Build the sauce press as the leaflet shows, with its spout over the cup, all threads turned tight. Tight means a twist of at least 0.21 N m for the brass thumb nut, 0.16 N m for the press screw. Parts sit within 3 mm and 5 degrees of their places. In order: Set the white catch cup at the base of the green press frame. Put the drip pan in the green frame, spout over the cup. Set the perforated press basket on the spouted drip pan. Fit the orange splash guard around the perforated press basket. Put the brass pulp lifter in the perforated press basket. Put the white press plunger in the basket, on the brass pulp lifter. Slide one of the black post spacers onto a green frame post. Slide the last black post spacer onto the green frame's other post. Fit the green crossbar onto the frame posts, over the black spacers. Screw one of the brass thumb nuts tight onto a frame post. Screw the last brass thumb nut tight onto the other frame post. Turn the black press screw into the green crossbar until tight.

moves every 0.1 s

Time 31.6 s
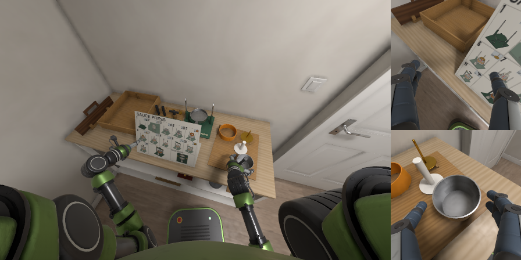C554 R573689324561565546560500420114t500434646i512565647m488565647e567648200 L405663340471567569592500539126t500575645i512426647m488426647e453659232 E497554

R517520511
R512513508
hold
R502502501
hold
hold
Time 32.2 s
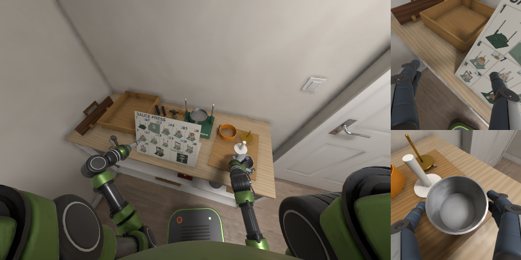C554 R577694327561564546560500420114t500434646i512565647m488565647e561649202 L405663340471567569592500539126t500575645i512426647m488426647e453659232 E497554

hold
Rt500504500i500496500m500495500
hold
Rt500504500i500496500
Rt500504500i500496500m500495500
Rt500504500i500496500m500495500
Rt500504500i500496500m500495500
Rt500504500i500496500m500495500
Rt500504500i500496500m500501500
Rt500499500i500495500m500501500
Rt500503500i500498500m500496500
Rt500511501i500493501m500490501
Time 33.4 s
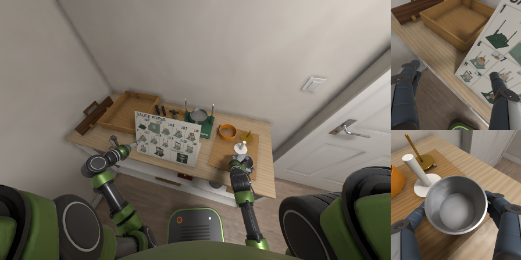C554 R577694327561564546560500420096t500443646i512556647m488556646e561649202 L405663340471567569592500539126t500575645i512426647m488426647e453659232 E497554

Rt500519500i500488501m500485501
R499493500t500520500i500486501m500485501
R498482502t500520500i500484501m500483501
R492471510500497500500
R483464523500493500500
R473462535500488500500
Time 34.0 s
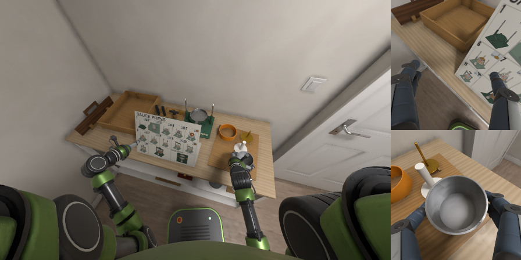C554 R575687330560565548562500422093t500445645i512555647m488556647e562650204 L405663340471567569592500539126t500575645i512426647m488426647e453659233 E497554

R467463545501485500500
R465466550501483500500
R465467554501483500500
R466467555500483500500
R468466556500483500500
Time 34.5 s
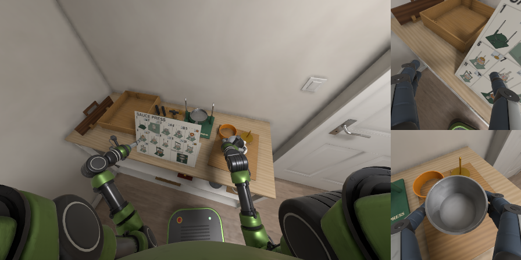C554 R561673350548564560578500437093t500445645i512555647m488556647e561657223 L405663340471567568592500539126t500575645i512426647m488426647e453659232 E497554

R470465556500483500500
R471464556500484500500
R470464556500484500500
R467465555500485500500
R462468553500485501500
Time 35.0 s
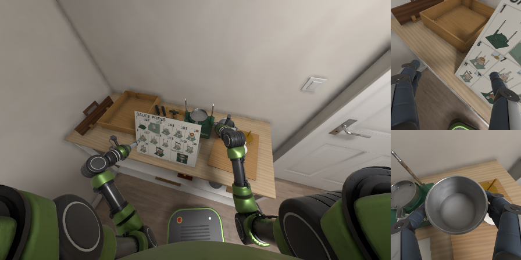C554 R548659374534564569590499456093t500445645i512555647m488556647e556660251 L405663340471567568592500539126t500575645i512426647m488426647e453659232 E497554

R457472550501485501500
R451477547501486501500
R447483544501486500500
R444489542500486500500
R443496542500485500500
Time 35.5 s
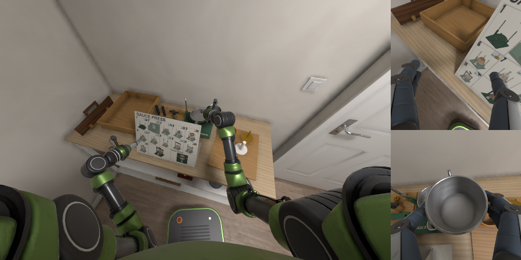C554 R528651394519564574597500475093t500445645i512555647m488556647e551655273 L405663340471567568592500539126t500575645i512426647m488426647e453659232 E497554

R447506544500484501500
R454518546500481501500
R467530547500480501500
R481540546500480501500
R493544538501483501500
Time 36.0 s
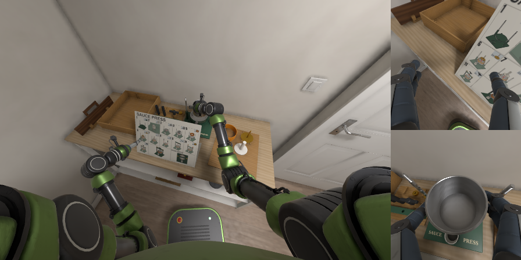C554 R510659413500565576600500500093t500445645i512555647m488556647e547647290 L405663340471567568592500539126t500575645i512426647m488426647e453659232 E497554

R500542526501487501500
R503532514
R503518505
R502507501500499500500
hold
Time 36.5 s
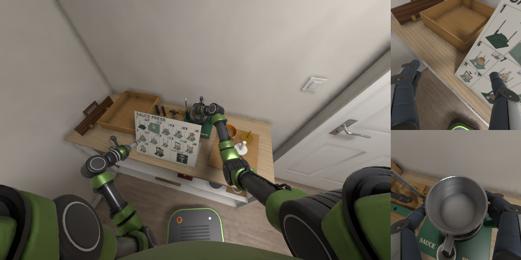C554 R509671420491564576599500512093t500445645i512555647m488556647e548644295 L405663340471567569592500539126t500575645i512426647m488426647e453659231 E497554

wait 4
R501498498
hold
R501498498
hold
hold
R501501498
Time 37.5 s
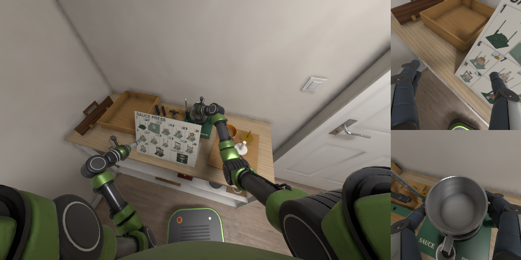C554 R509671421491565576599500512093t500445645i512555647m488556647e548644296 L405663340471567569592500539126t500575645i512426647m488426647e453659231 E497554

R501503498499499499500
R501507498
R501509499
R500512499
R500512499
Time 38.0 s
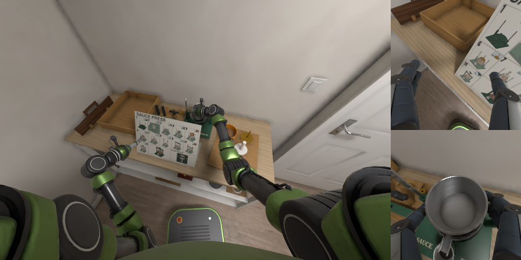C554 R510675420491565575599499513093t500445645i512555647m488556647e548644296 L405663340471567569592500539126t500575645i512426647m488426647e453659231 E497554

R500513498
R501512498
hold
R501503499
hold
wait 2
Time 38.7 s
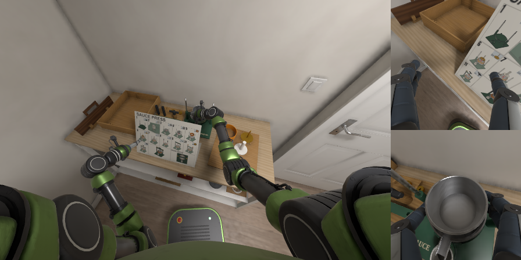C554 R510679421491565575599500513095t500445645i512556647m488557647e548644296 L405663340471567569592500539126t500575645i512426647m488426647e453659232 E497554

hold
R500500499t500510501i500492501m500491501
Rt500499500i500500501m500500501
Rt500498500i500501500m500501500
Rt500497500i500502500m500502500
Rt500497500i500503500m500503500
Rt500491500i500508500m500508500
Rt500484500i500516500m500515500
Rt500481498i500517498m500517498
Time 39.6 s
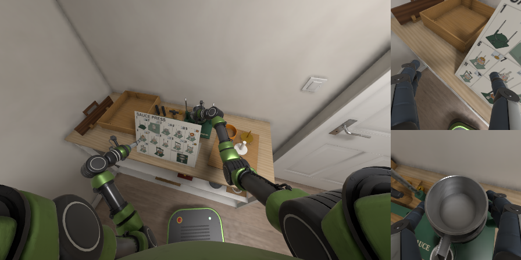C554 R510679421491565575599499513115t500434646i512566647m488566647e548644296 L405663340471567569592500539126t500575645i512426647m488426647e453659232 E497554

Rt500488498
Rt500494498
Ri500502499
hold
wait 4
R501495495
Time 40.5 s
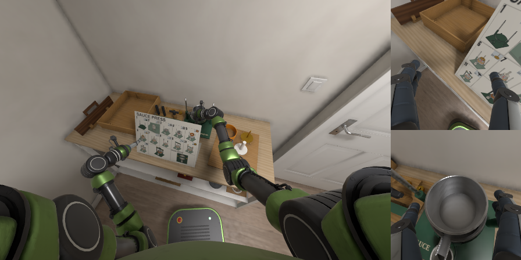C554 R510679420491565575599499513126t500422643i512578645m488577645e548644296 L405663340471567569592500539126t500575645i512426647m488426647e453659232 E497554

R502489487
R503482479
R504477472
R504474470
R505475470
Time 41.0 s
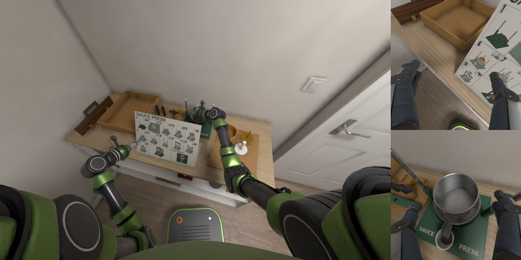C554 R511672412491565575599499513126t500422643i512578645m488577645e549648289 L405663340471567569592500539126t500575645i512426647m488426647e453659232 E497554

R511478474498501500500
R521484479495502500500
R535492483492503500500
R549502483490504500500
R556510479490505500500
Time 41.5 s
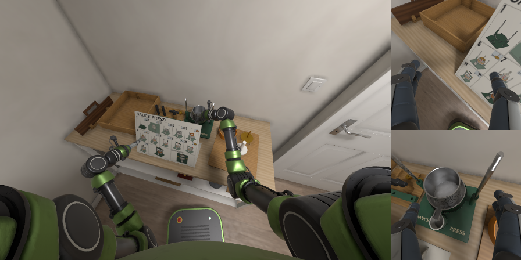C554 R523668403493572569600500509126t500422643i512577645m488577645e553651284 L405663340471567569592500539126t500575645i512426647m488426647e453659232 E497554

R558516473491506500500
R557520468492506499500
R556522467492506499500
R555523467491506499500
R555523468491506500500
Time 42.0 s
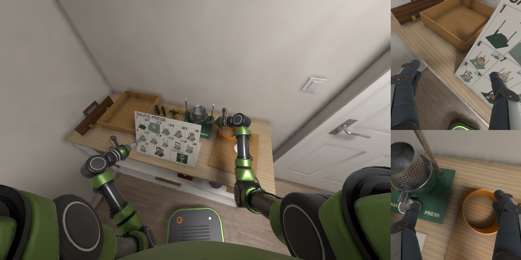C554 R546677391499579561600501501126t500422643i512577645m488577645e559655275 L405663340471567569592500539126t500575645i512426647m488426647e453659232 E497554

R552524469491506500500
R546525472492505500500
R535525480494504499500
R523524490
R512518498498502499500
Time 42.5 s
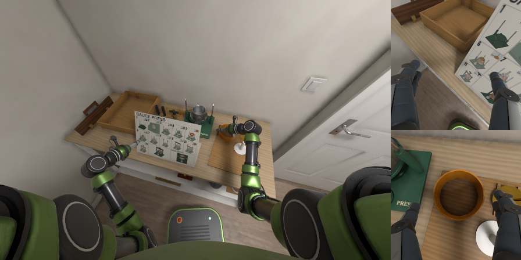C554 R562687383502584554600500495126t500422643i512577645m488577645e562657269 L405663340471567569592500539126t500575645i512426647m488426647e453659232 E497554

R505511501
hold
R501501500500500500500
R500499499
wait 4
R499500499
hold
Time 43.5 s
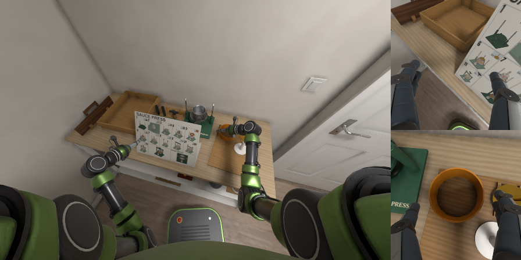C554 R562689383503585553600500495126t500422643i512577645m488577645e562656269 L405663340471567569592500539126t500575645i512426647m488426647e453659232 E497554

hold
R500499499
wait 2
R501508504
R501517508
R501524510
R501524510
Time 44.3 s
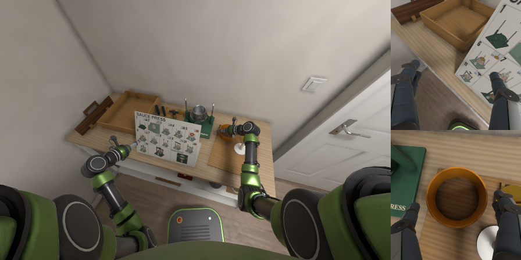C554 R562693385503585553600500495126t500422643i512577645m488577645e562656271 L405663340471567569592500539126t500575645i512426647m488426647e453659232 E497554

R500517507
hold
hold
hold
hold
Rt500503502i500494501m500494501
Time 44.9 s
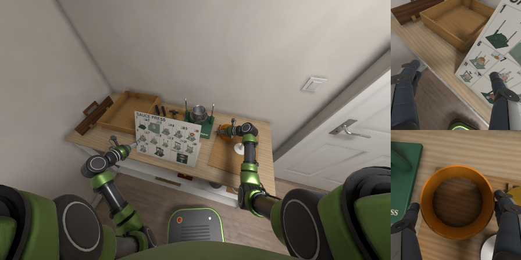C554 R562698387503585553600500495126t500422643i512577645m488577645e562656272 L405663340471567569592500539126t500575645i512426647m488426647e453659232 E497554

hold
Rt500504502
Rt500505501i500493501m500494501
Rt500501500i500498501m500494500
Rt500499500i500499501
Rt500504502i500496502m500499501
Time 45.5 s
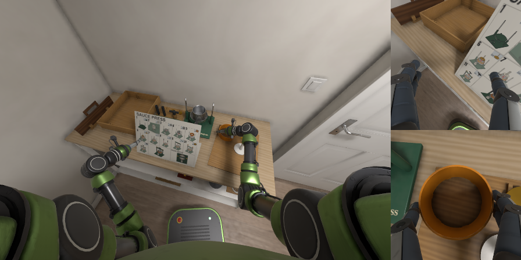C554 R562698387503585553600500495126t500424644i512571646m488568646e562656272 L405663340471567569592500539126t500575645i512426647m488426647e453659232 E497554

Rt500512504i500491502m500496502
Rt500518505i500488503m500492503
Rt500517505i500487503m500489503
R500493500t500514504i500486503m500488503
R498482500i500485503m500487503
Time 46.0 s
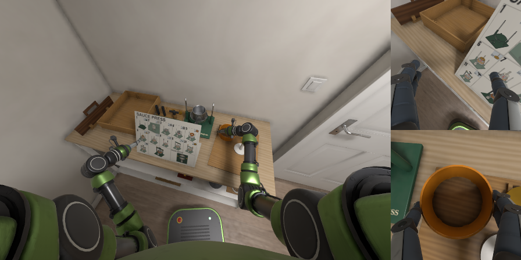C554 R562697387503585553600500495123t500429646i512570646m488568647e562656272 L405663340471567569592500539126t500575645i512426647m488426647e453659232 E497554

R490469501500499500500m500488503
R476459501501497500500
R463454502500496500500
R453454502500494500500
R449454501500494500500
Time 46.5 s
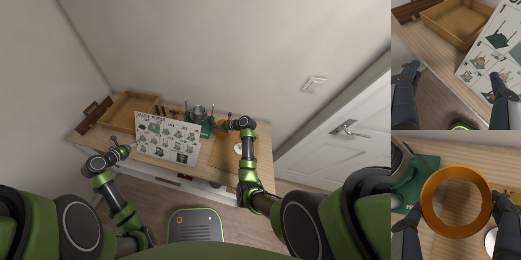C554 R552682388501585553600500498123t500429646i512569646m488568647e560655275 L405663340471567569592500539126t500575645i512426647m488426647e453659232 E497554

R448455500500493500500
R448454501500493500500
R448454502500493500500
R447458508500494500500
R445466517
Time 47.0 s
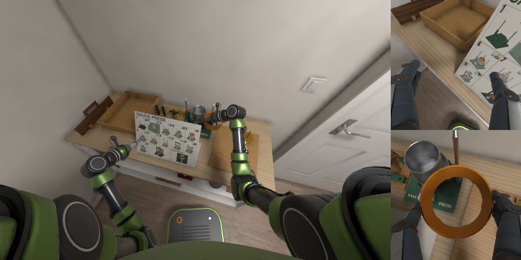C554 R531664389496585553600500508123t500429646i512569646m488568647e555652282 L405663340471567569592500539126t500575645i512426647m488426647e453659232 E497554

R445475527500497500500
R446484536500497501500
R452490543
R460494548
R474498549
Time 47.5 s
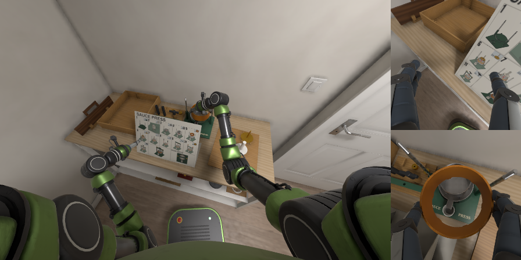C554 R510658404494585552599500511123t500429646i512569646m488568647e547642298 L405663340471567568592500539126t500575645i512426647m488426647e453659232 E497554

R492502548
R504507539501499500500
R510512526
R508513514
R506509505
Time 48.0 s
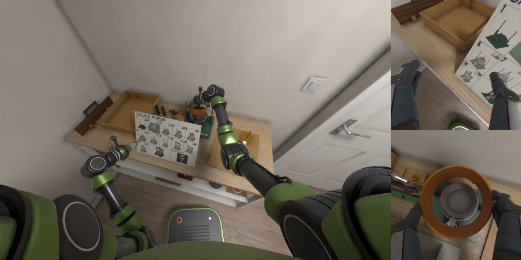C554 R509661419494585552599500512123t500429646i512569646m488568647e545633309 L405663340471567568592500539126t500575645i512426647m488426647e453659231 E497554

R503504501t500512504i500485504
hold
hold
hold
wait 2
Ri500486503m500490502
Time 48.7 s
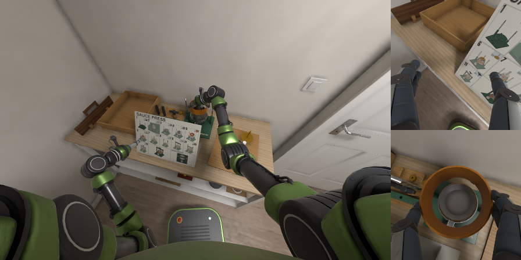C554 R509662419494585553599500512123t500428646i512569647m488567647e546633309 L405663340471567569592500539126t500575645i512426647m488426647e453659231 E497554

R501498499
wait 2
R503500498501500501500
R504502498502500502500
R503507498
R502513498
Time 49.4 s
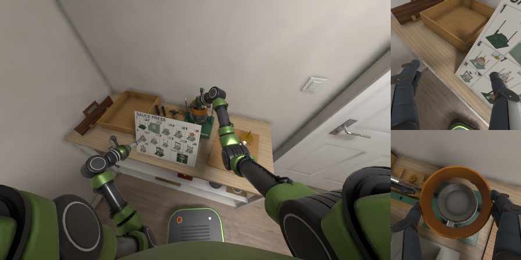C554 R510664419492584554599501512123t500428646i512568647m488567647e546634308 L405663340471567569592500539126t500575645i512426647m488426647e453659231 E497554

R501525498
R501535498
R500540499
R500540499
R500533498
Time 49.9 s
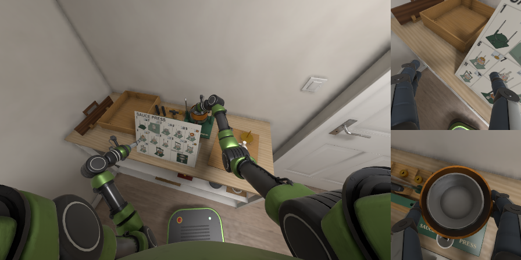C554 R510678419492584554599501512123t500428646i512568647m488567647e547636306 L405663340471567568592500539126t500575645i512426647m488426647e453659231 E497554

R500525498
R501514498
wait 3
Rt500509503i500489503m500493502
Rt500503501i500497501m500498501
Rt500499500i500501500m500501500
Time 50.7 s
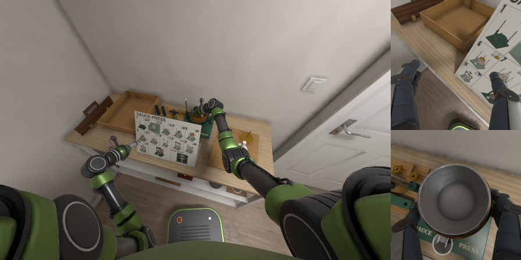C554 R510683419492584554599501512126t500426646i512570647m488568647e547636306 L405663340471567569592500539126t500575645i512426647m488426647e453659232 E497554

Rt500498500i500502500m500502500
Rt500497499i500503500m500503500
Rt500497498i500504500m500504500
Rt500496497i500505498m500506498
Rt500496498i500504499m500505498
R500497499t500499500m500504498
R500489499t500501501
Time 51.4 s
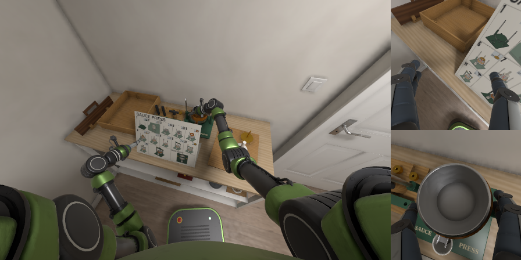C554 R510683419492584554599501512126t500420643i512577645m488576645e547636306 L405663340471567569592500539126t500575645i512426647m488426647e453659231 E497554

R500480499
R500475499
R500475499
R500482499
hold
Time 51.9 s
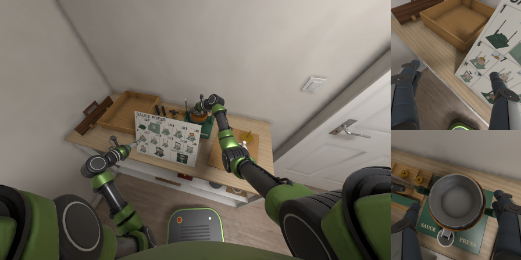C554 R510675419492584554599501512126t500422644i512577645m488576645e547636306 L405663340471567569592500539126t500575645i512426647m488426647e453659232 E497554

R501496499
hold
hold
R496488491501500496500t500509502i500490502m500493502
R492476483502499491500t500512502i500486502m500490502
R492465471503499486500t500511501i500489501m500490501
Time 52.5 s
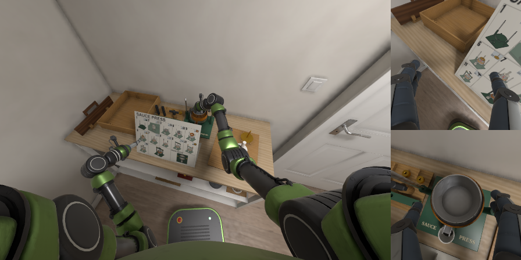C554 R509672417495584555599498513124t500429646i512569647m488571646e546637305 L405663340471567568592500539126t500575645i512426647m488426647e453659231 E497554

R499461463503499484500t500512500i500489500m500487501
R514469456502500486500t500511500i500490500m500488500
R531481455501501488500t500511500i500490500m500489500
R547495456501501491500t500511500i500490500m500489500
R558505459501501493500t500511500i500490500m500489500
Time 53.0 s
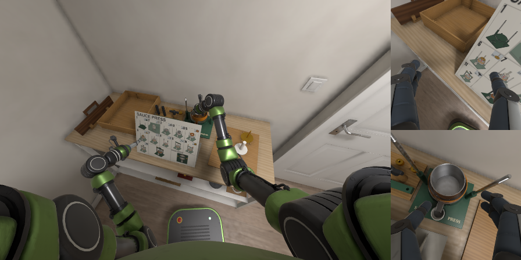C554 R516661401510581557597479513091t500446646i512554647m488554647e546645294 L405663340471567569592500539126t500575645i512426647m488426647e453659232 E497554

R563511462501501495500t500511500i500489500m500489500
R566514465500501496500t500511500i500489500m500489500
R567514469501501496500t500511500i500489500m500488500
R568513472501501495500t500512500i500489500m500488500
R570512474501501493500t500512500i500488500m500488500
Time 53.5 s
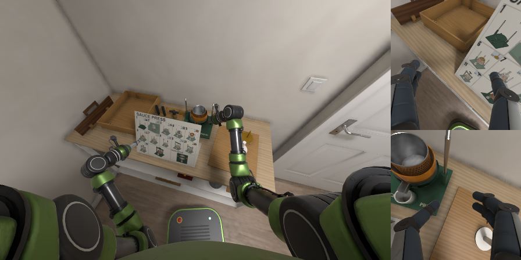C554 R542666388516579559595473511058t500462646i512538647m488537647e555653279 L405663340471567569592500538126t500575645i512426647m488426647e453659232 E497554

R570510476502500492500t500512500i500488500m500488500
R571509477502500491500t500513500i500487500m500488500
R570509478502500491500t500508500
R570509476502501491500t500505499i500496499m500496499
R569510475502501492500t500504500i500496500m500497500
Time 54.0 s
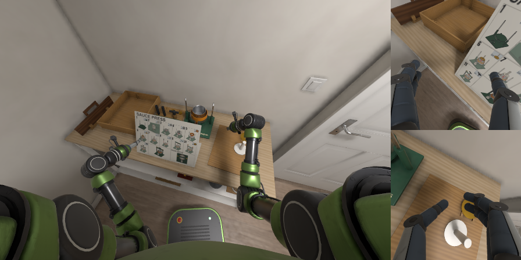C554 R571670379525576561592462511029t500477646i512523647m488523647e561657269 L405663340471567569592500538126t500575645i512426647m488426647e453659232 E497554

R565510477502501492500t500504499i500497499m500497499
R558512480502501493500t500508497i500493498m500494498
R543513490t500502500i500498500m500499500
R529514498t500504499i500496499m500497499
R515510503500500498500t500497502i500501501m500500501
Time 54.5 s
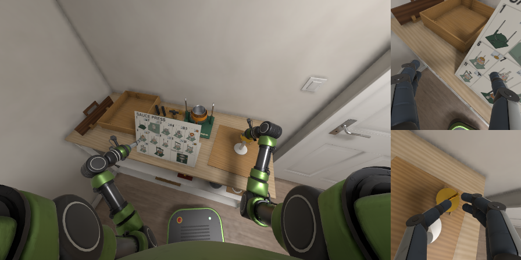C554 R593675373531572562589454509019t500483645i512518646m488519646e564658264 L405663340471567569592500539126t500575645i512426647m488426647e453659232 E497554

Rt500497501
hold
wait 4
R499500499
hold
hold
